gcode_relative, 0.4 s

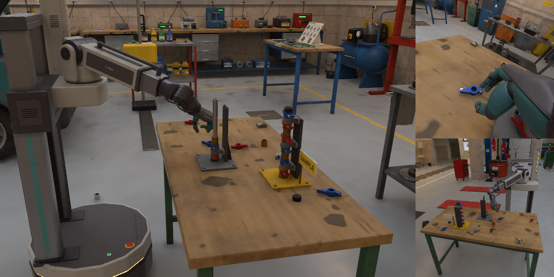R 544 -251 96, -4 35 -94, 99 14 1, 32, tips 15 24 122, 24 72 123, 7 71 123, -9 31 79, -18 32 70. Base. Camera 200 -1811 637, 22 91 -34, 97 -23 0

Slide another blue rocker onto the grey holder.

G91 G1 X13.9 Y7.6 Z-9.7 A-0.3 B0.0 C4.8 S32.4
